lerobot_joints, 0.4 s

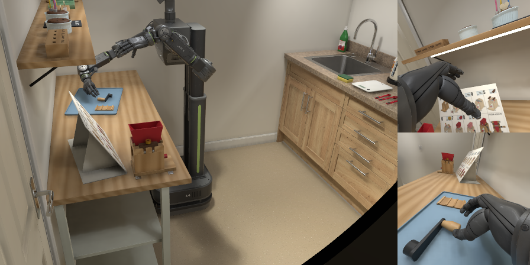R joints 58 20 -72 48 125 -71 -54, 524 -39 50, -51 34 -79, 34 92 18, 40, tips 13 13 104, 19 65 106, 5 66 105, -8 34 56, -18 33 50. L joints 133 114 -89 118 84 -66 37, 390 502 450, 57 -25 -79, -79 -45 -42, 81, tips 13 10 103, 18 -89 104, 3 -90 105, -11 -90 102, -24 -88 86. Torso joints 807. Base. Camera 578 2181 924, -28 -84 -47, -95 30 2
{"right_j1.pos": 58.2, "right_j2.pos": 20.4, "right_j3.pos": -72.5, "right_j4.pos": 47.7, "right_j5.pos": 125.4, "right_j6.pos": -70.9, "right_j7.pos": -54.0, "right_grip.pos": 49, "right_thumb_x.pos": 12.6, "right_thumb_y.pos": 13.3, "right_thumb_z.pos": 104.4, "right_index_x.pos": 19.5, "right_index_y.pos": 65.5, "right_index_z.pos": 105.6, "right_middle_x.pos": 5.2, "right_middle_y.pos": 65.6, "right_middle_z.pos": 105.2, "right_ring_x.pos": -8.2, "right_ring_y.pos": 34.0, "right_ring_z.pos": 55.6, "right_little_x.pos": -18.2, "right_little_y.pos": 33.3, "right_little_z.pos": 49.8, "left_j1.pos": 132.6, "left_j2.pos": 114.0, "left_j3.pos": -88.7, "left_j4.pos": 118.1, "left_j5.pos": 84.1, "left_j6.pos": -66.1, "left_j7.pos": 37.1, "left_grip.pos": 100, "left_thumb_x.pos": 12.6, "left_thumb_y.pos": 10.3, "left_thumb_z.pos": 103.3, "left_index_x.pos": 17.7, "left_index_y.pos": -89.1, "left_index_z.pos": 104.2, "left_middle_x.pos": 3.4, "left_middle_y.pos": -89.6, "left_middle_z.pos": 105.2, "left_ring_x.pos": -10.5, "left_ring_y.pos": -90.1, "left_ring_z.pos": 102.1, "left_little_x.pos": -23.7, "left_little_y.pos": -87.9, "left_little_z.pos": 85.7, "t1.pos": 807.2, "forward.pos": 0.0, "left.pos": 0.0, "turn_left.pos": 0.0}

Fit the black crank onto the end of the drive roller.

{"right_j1.pos": 57.3, "right_j2.pos": 20.8, "right_j3.pos": -73.3, "right_j4.pos": 48.7, "right_j5.pos": 125.4, "right_j6.pos": -69.5, "right_j7.pos": -54.4, "right_grip.pos": 49, "right_thumb_x.pos": 12.7, "right_thumb_y.pos": 13.7, "right_thumb_z.pos": 104.4, "right_index_x.pos": 19.4, "right_index_y.pos": 65.4, "right_index_z.pos": 105.6, "right_middle_x.pos": 5.1, "right_middle_y.pos": 65.6, "right_middle_z.pos": 105.2, "right_ring_x.pos": -9.0, "right_ring_y.pos": 34.0, "right_ring_z.pos": 55.7, "right_little_x.pos": -18.1, "right_little_y.pos": 33.3, "right_little_z.pos": 49.4, "left_j1.pos": 132.6, "left_j2.pos": 114.0, "left_j3.pos": -88.7, "left_j4.pos": 118.0, "left_j5.pos": 84.1, "left_j6.pos": -66.1, "left_j7.pos": 37.1, "left_grip.pos": 100, "left_thumb_x.pos": 12.6, "left_thumb_y.pos": 10.3, "left_thumb_z.pos": 103.3, "left_index_x.pos": 17.7, "left_index_y.pos": -89.1, "left_index_z.pos": 104.2, "left_middle_x.pos": 3.4, "left_middle_y.pos": -89.6, "left_middle_z.pos": 105.2, "left_ring_x.pos": -10.5, "left_ring_y.pos": -90.1, "left_ring_z.pos": 102.1, "left_little_x.pos": -23.7, "left_little_y.pos": -87.9, "left_little_z.pos": 85.7, "t1.pos": 807.0, "forward.pos": 0.0, "left.pos": -0.2, "turn_left.pos": 0.0}
